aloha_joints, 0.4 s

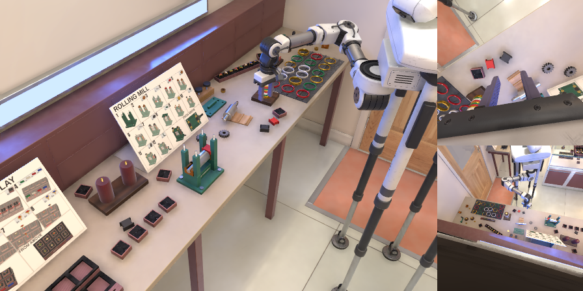R joints 79 100 -81 122 -77 92 -98, 628 -114 196, 1 -1 -100, 62 79 0, 42. Torso joints 631. Base. Camera 518 1251 1110, 17 -73 -66, -97 -22 0
[1.371, 1.749, -1.421, 2.127, -1.352, 1.599, -1.705, 0.38, 0.631, 0.000, 0.000, 0.000]

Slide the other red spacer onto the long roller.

[1.549, 1.631, -1.627, 2.195, -1.559, 1.492, -1.743, 0.38, 0.631, 0.000, 0.000, 0.000]
